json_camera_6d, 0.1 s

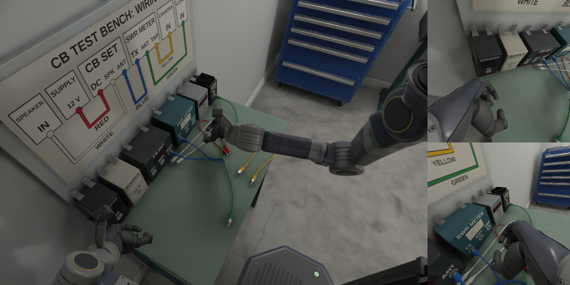R -29 -28 849, -69 35 63, 24 -71 66, 8, tips 18 30 106, 18 63 108, 7 43 75, -10 40 66, -22 39 59. L -178 236 639, 65 16 75, 74 10 -66, 11, tips 17 -28 106, 18 -66 108, 6 -43 74, -10 -40 66, -21 -39 60. Base. Camera 1602, -1 -60 -80
{"right": {"position": [-0.029, -0.028, 0.849], "rotation": [-0.681, -0.607, -0.409, 0.236, -0.712, 0.662], "gripper": 0.008, "thumb": [0.018, 0.030, 0.106], "index": [0.018, 0.063, 0.108], "middle": [0.007, 0.043, 0.075], "ring": [-0.010, 0.040, 0.066], "little": [-0.022, 0.039, 0.059]}, "left": {"position": [-0.178, 0.236, 0.639], "rotation": [0.184, -0.981, 0.053, 0.740, 0.103, -0.664], "gripper": 0.011, "thumb": [0.017, -0.028, 0.106], "index": [0.018, -0.066, 0.108], "middle": [0.006, -0.043, 0.074], "ring": [-0.010, -0.040, 0.066], "little": [-0.021, -0.039, 0.060]}, "base": [0.000, 0.000, 0.000]}

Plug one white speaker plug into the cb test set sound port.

{"right": {"position": [-0.007, -0.058, 0.880], "rotation": [-0.685, -0.582, -0.439, 0.215, -0.737, 0.641], "gripper": 0.009, "thumb": [0.018, 0.030, 0.106], "index": [0.018, 0.064, 0.108], "middle": [0.007, 0.043, 0.075], "ring": [-0.010, 0.041, 0.066], "little": [-0.021, 0.039, 0.059]}, "left": {"position": [-0.178, 0.237, 0.639], "rotation": [0.185, -0.981, 0.054, 0.740, 0.102, -0.665], "gripper": 0.012, "thumb": [0.017, -0.028, 0.107], "index": [0.018, -0.066, 0.108], "middle": [0.007, -0.043, 0.075], "ring": [-0.010, -0.040, 0.066], "little": [-0.021, -0.039, 0.060]}, "base": [0.000, 0.000, 0.000]}
